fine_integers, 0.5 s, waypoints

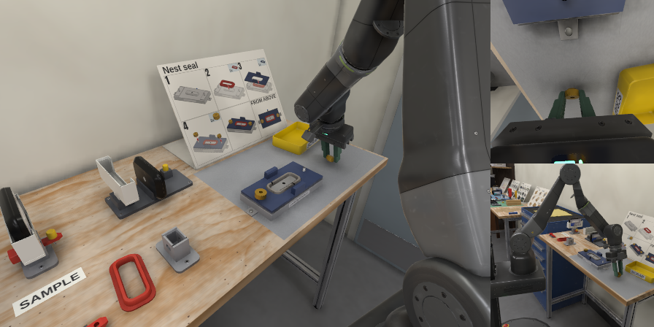R 531 -263 27, 8 -35 -93, 97 24 -1, 25. Base. Camera 42 321 440, 73 -43 -53, -49 -87 2
53063,-26257,2677,17521,22352,-3312,2502,0,0,0

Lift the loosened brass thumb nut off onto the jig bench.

53053,-25787,2224,15475,19829,-5854,0,6,5,1
